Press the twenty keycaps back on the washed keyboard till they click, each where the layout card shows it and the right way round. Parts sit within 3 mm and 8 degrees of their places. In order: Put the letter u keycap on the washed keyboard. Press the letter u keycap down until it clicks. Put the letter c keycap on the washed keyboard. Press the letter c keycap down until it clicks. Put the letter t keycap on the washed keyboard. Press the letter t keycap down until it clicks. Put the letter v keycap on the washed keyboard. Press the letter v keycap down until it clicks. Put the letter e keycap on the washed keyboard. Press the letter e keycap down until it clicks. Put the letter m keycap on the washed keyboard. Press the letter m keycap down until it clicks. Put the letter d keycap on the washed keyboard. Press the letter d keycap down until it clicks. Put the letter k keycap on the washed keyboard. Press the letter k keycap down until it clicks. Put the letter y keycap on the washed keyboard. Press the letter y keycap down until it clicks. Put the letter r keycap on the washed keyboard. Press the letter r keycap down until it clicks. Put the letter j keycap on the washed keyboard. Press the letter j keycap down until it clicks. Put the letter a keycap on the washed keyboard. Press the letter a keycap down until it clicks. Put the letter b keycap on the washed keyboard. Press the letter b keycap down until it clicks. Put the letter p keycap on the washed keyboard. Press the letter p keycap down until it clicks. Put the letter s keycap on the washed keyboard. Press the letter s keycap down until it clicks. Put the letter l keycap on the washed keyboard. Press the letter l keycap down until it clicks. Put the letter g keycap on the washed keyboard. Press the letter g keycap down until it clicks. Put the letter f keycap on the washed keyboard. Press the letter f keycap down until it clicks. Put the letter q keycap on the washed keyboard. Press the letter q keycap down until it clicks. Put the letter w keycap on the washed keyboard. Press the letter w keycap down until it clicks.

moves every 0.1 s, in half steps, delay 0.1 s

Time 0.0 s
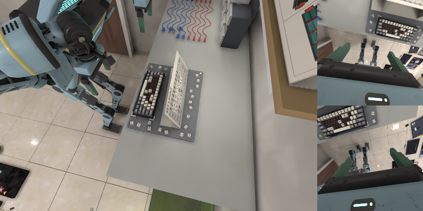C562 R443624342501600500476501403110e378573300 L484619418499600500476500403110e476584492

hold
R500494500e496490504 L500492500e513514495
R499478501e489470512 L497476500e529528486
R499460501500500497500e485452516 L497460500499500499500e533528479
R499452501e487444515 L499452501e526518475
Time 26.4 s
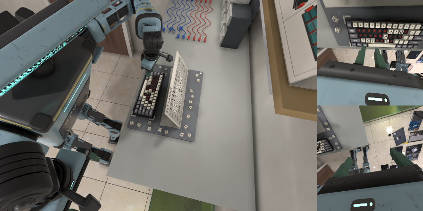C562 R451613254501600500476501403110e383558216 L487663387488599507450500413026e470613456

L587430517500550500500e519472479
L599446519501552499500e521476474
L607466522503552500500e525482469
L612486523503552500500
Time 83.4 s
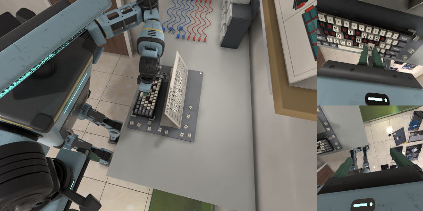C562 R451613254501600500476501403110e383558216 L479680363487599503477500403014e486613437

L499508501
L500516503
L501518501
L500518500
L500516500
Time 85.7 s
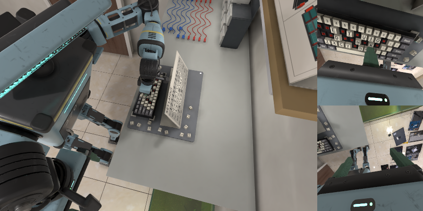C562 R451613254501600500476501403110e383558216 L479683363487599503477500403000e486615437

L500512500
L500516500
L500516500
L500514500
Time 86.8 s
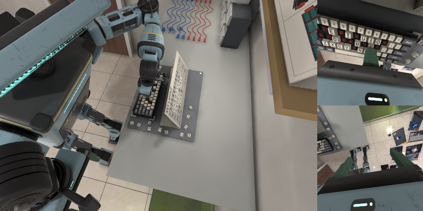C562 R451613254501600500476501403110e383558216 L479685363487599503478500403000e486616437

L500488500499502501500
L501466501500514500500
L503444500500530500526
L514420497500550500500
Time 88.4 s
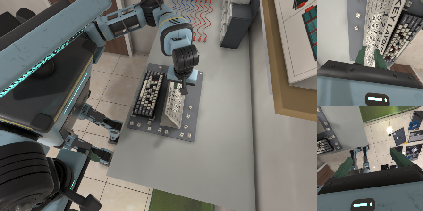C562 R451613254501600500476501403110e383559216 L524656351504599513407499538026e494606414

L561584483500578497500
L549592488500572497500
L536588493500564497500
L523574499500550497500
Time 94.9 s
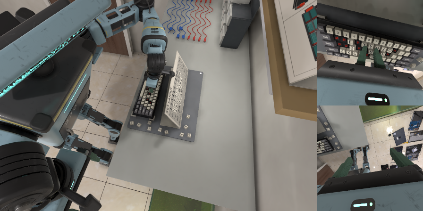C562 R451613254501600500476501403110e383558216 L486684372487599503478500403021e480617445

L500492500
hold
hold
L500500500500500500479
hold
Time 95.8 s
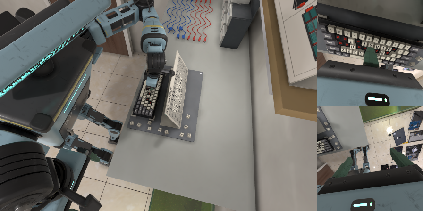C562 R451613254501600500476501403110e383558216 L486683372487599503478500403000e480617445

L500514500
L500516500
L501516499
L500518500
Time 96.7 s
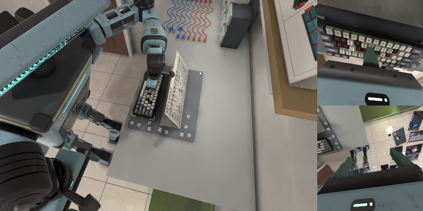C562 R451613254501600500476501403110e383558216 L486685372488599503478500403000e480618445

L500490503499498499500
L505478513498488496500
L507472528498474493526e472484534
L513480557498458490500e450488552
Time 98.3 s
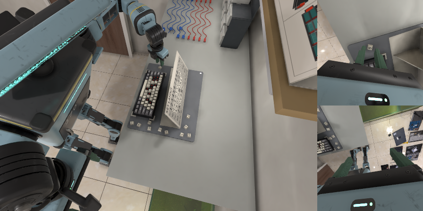C562 R451613254501600500476501403110e383558216 L498684418509599510576500434026e445621472

hold
hold
L501510499
L503518500501502501500
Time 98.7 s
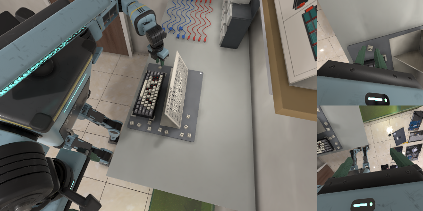C562 R451613254501600500476501403110e383558216 L498685418509599511576500435026e446621472

L504522501
L504522501
L503520500
L501514501
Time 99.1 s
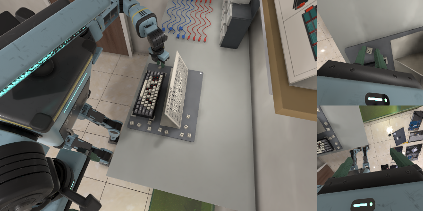C562 R451613254501600500476501403110e383558216 L499690418509599511575501434026e447621471

L501508501
L500504500500500500483
L500502500
hold
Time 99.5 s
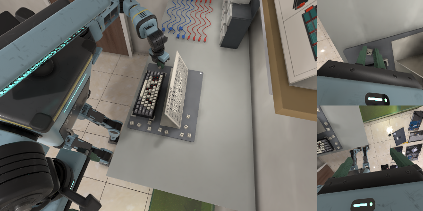C562 R451613254501600500476501403110e383558216 L499691418509599511575501434015e447621471

hold
hold
L499492499
L497482497500504500500
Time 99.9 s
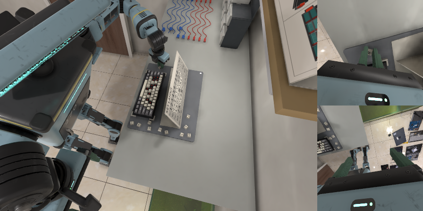C562 R451613254501600500476501403110e383558216 L499690418509599511575501434014e447621471

L497474494500518500500
L498472490500536500500
L498468482500558500500
L494468471500576500500
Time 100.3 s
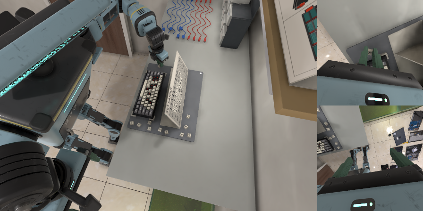C562 R451613254501600500476501403110e383558216 L498684416511599508556500417014e446621472

L493470464500584500500
L492474458500586500500
L492480455500586500500
L491484454501586501500e518490492
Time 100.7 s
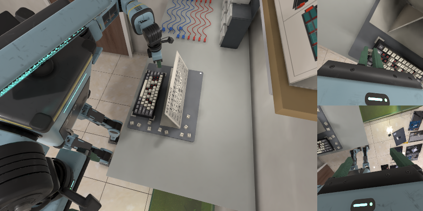C562 R451613254501600500476501403110e383558216 L497678407514599500496500400014e447620471

Re500496500 L491488451501586501500e522488490
L490490448500586500500e526490489
L488494448500586500500e530494484
L489492447500586500500e535488483
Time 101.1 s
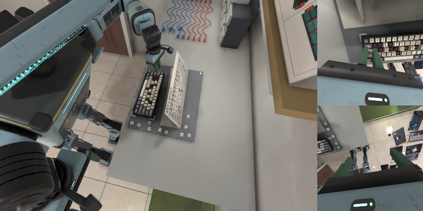C562 R451613254501600500476501403110e383558216 L494676396511599491437500422014e452618469

L489496447500586500500
L488500448500586500500
L486506450500584500500
L489510452500578500500
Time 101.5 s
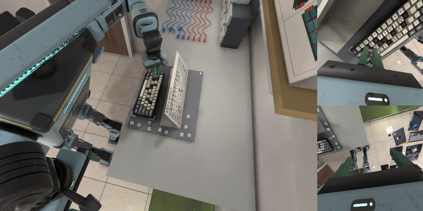C562 R451613254501600500476501403110e383558216 L492676385503599487403500476014e461616463

L493512464500564500500
L493514475499552499500
L497512486499536499500
L497510494500524500500
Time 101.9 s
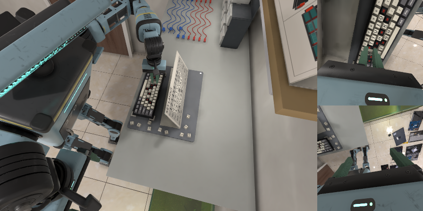C562 R451613254501600500476501403110e383558216 L490679379498599486401500515014e467617459

L499506499500514500500
L500504500500508500500e501492499
L500502500501504499500e503492497
hold
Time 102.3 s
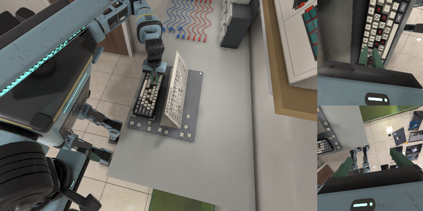C562 R451613254501600500476501403110e383558216 L490680379497599486403501523014e467616459

hold
L500500500
hold
hold
L500508500500500503500
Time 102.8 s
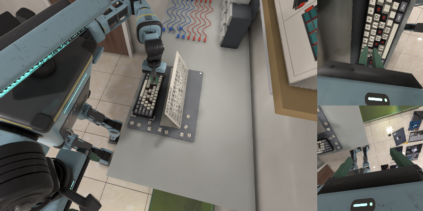C562 R451613254501600500476501403110e383558216 L490680379498599486403501523014e467616459

L501516501
L501518501
L500518500
L500516500
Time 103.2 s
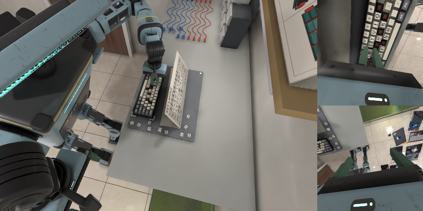C562 R451613254501600500476501403110e383558216 L490684379496599486403499523014e468617458

L500512500
L500506500
L500502500500500500510
L500502500500500500507
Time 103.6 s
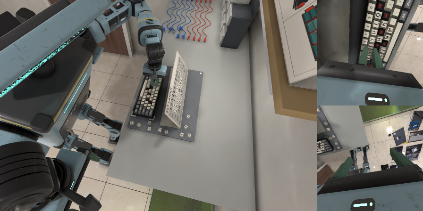C562 R451613254501600500476501403110e383558216 L490685379496599486403499523014e468618458

hold
L500500500
hold
hold
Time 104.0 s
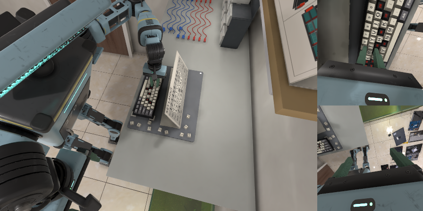C562 R451613254501600500476501403110e383558216 L490685379496599486403499523021e468618458

L500498500
L500492500
L500488500
L500492500
hold
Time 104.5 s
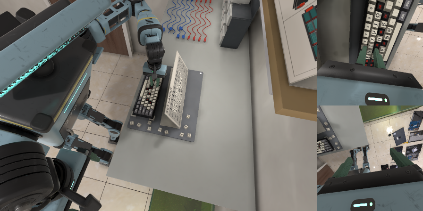C562 R451613254501600500476501403110e383558216 L490684379496599486403500523021e468618458

hold
L500500500500500500479
hold
hold
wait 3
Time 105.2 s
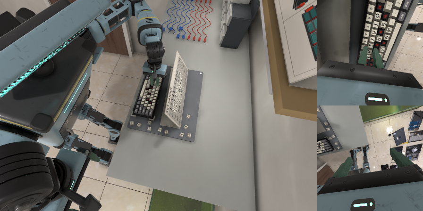C562 R451613254501600500476501403110e383558216 L490684379496599486403500523002e468618458

hold
L500506500
L500514497
L500518497
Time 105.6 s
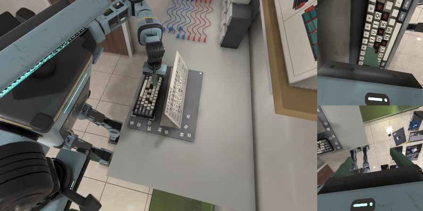C562 R451613254501600500476501403110e383558216 L490684379496599486403500523000e468618458

L500516500
L500518500
L500520500
L500520500
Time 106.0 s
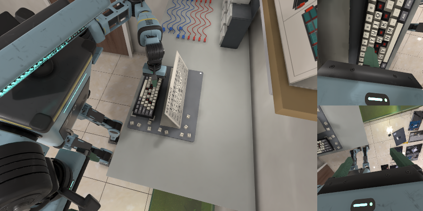C562 R451613254501600500476501403110e383558216 L490685379497599486403500523000e468618458

hold
hold
L500506500
L499492499
L491480483503496500500
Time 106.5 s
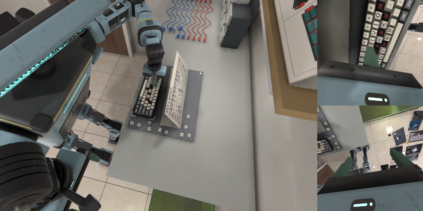C562 R451613254501600500476501403110e383558216 L490685378496599487403499523000e468618458

L480474463508492497526
L463480431511488497500e563474433
L452488407513486498500
L446496396514486499500
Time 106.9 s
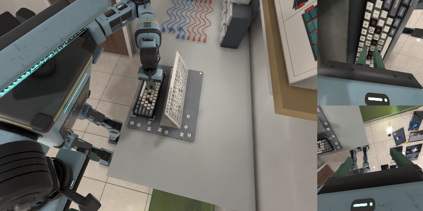C562 R451613254501600500476500403110e383558217 L483681365499600494401500515026e481614444

L444500395514486499500
L441500395511484499500e562484346
L443502397511484499500
L446504405513486501500
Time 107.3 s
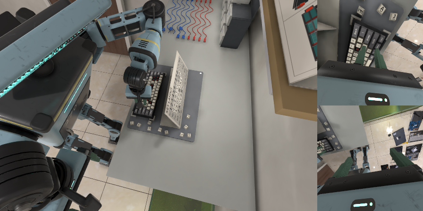C562 R451613254501600500476500403110e383558217 L471681343500600504400500504026e495611412

L451508415513486501500
L463510434508488500500
L474514457507492501500
L486514479504496501500
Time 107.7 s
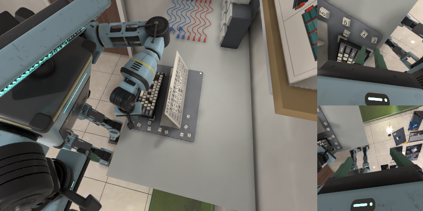C562 R451613254501600500476501403110e383558216 L463683328499599513400500495026e497613389

L495512493501498501500
L499506499500498500500
hold
hold
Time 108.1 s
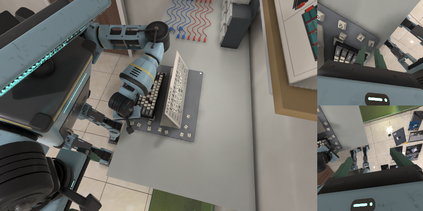C562 R451613254501600500476501403110e383558216 L462684327499599514400500494026e496614387

L500510503500502500500e500498500
L499518504500504500500
L499522504
L500522503500502500500
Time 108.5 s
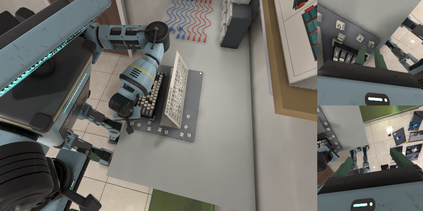C562 R451613254501600500476501403110e383558216 L462688328499599514400500495026e497615387

L500518503
L500514503
L500508503
L500504500500500500483
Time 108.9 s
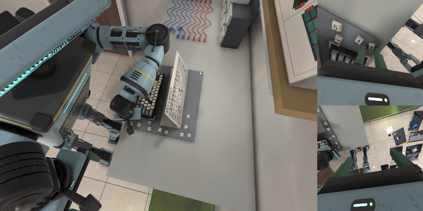C562 R451613254501600500476501403110e383558216 L462691329499599514400500496026e497617387

L500502500
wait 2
L500500500
L500492500
L501480499500498500500
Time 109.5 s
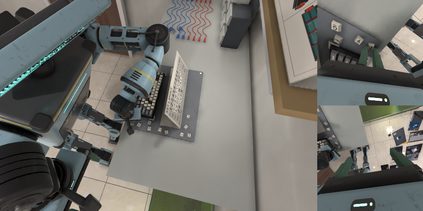C562 R451613254501600500476501403110e383558216 L462691329499599514400500496015e497616387

L503468503500488500500
L506462514500472500500
L519458536500454500500
L528460558500442500500e497472581
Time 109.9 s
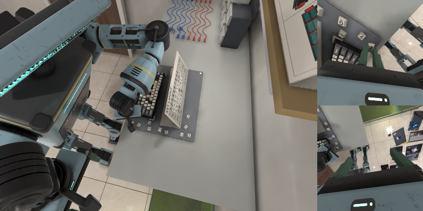C562 R451613254501600500476501403110e383558216 L463684331497599513402500481015e497612393

L533466571500436500500e492474601
L535476575500434500500e485484605
L536484579500434500500
L536490579500434500500
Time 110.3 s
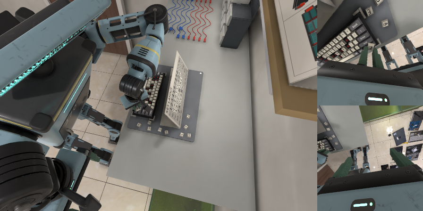C562 R451613254501600500476501403110e383558216 L470677346492599510422500438015e494609416

L536494576500436500500
L536500573501440501500
L528508561501450501500
L522512544500462500500
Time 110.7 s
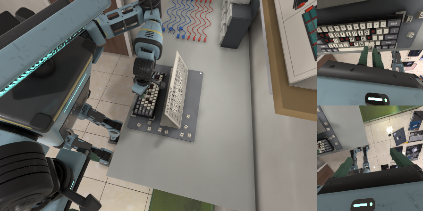C562 R451613254501600500476501403110e383558216 L478676362487599506458500409015e486611436

L514514526500474500500e482504532
L508514515500482500500
L505512507501488499500
L503508503501494499500
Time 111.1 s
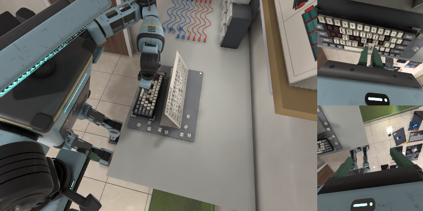C562 R451613254501600500476501403110e383558216 L480679367486599503475500403015e483612441

L500504500500498500500
hold
L500500500
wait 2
L499508501
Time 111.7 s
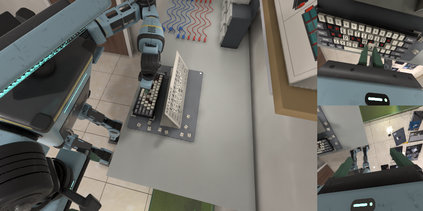C562 R451613254501600500476501403110e383558216 L480680367487599503477500403015e483612441

L499514501
L499518501
L500518500
L500516500500502500500
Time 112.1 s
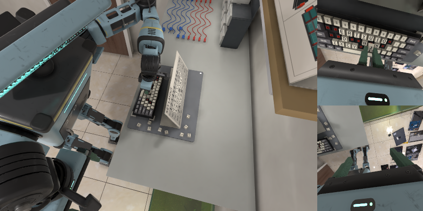C562 R451613254501600500476501403110e383558216 L480683368487599503477500403015e483614441

L500512500
L500506500
L500504500500500500510
L500502500500500500506
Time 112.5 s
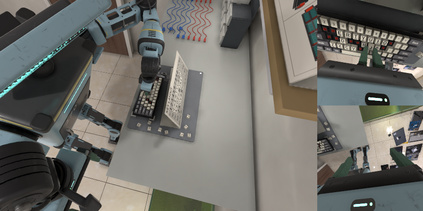C562 R451613254501600500476501403110e383558216 L480685368487599503476500403022e483615441

hold
hold
L500498500
L500492500
L500488500
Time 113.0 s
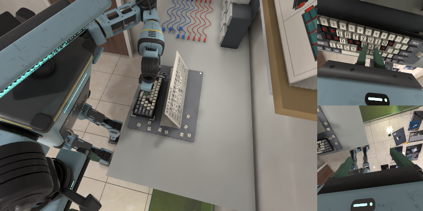C562 R451613254501600500476501403110e383558216 L480685368486599503476500403021e483614441

L500492500
hold
hold
L500500500500500500479
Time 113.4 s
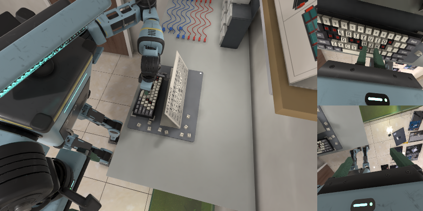C562 R451613254501600500476501403110e383558216 L480684368487599503476500403021e483614441

hold
hold
hold
hold
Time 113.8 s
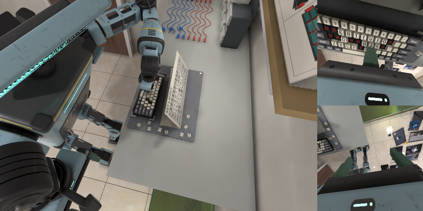C562 R451613254501600500476501403110e383558216 L480684368487599503476500403000e483614441

L501506501
L503514500
L501518499
L500516500
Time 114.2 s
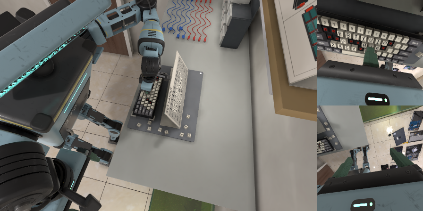C562 R451613254501600500476501403110e383558216 L481685368487599503476500403000e483615441

L499518501
L499520501
hold
hold
L500506500
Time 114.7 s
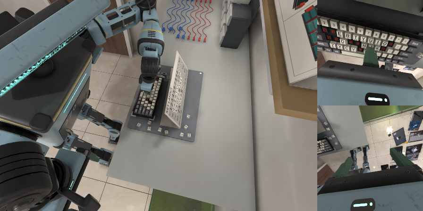C562 R451613254501600500476501403110e383558216 L481685368488599503476500403000e483615441

L499492499500502500500e500488500
L498480490499516499500
L493472478500536500526
L488476457501558501500
